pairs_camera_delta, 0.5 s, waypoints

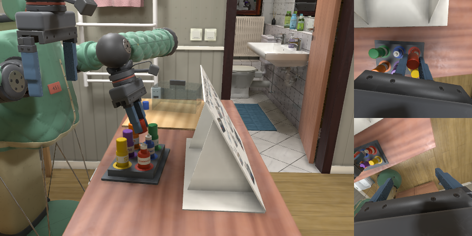R -222 -67 584, -1 94 34, -19 33 -93, 110. L -98 21 863, 31 92 23, -30 32 -90, 28. Camera 453, 1 -94 -34

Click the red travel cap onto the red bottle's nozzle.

R: position x=+1 y=-1 z=+1 | L: position x=-1 y=+22 z=-4 rotation rx=-0.3 ry=-1.4 rz=-1.4 grip=-28
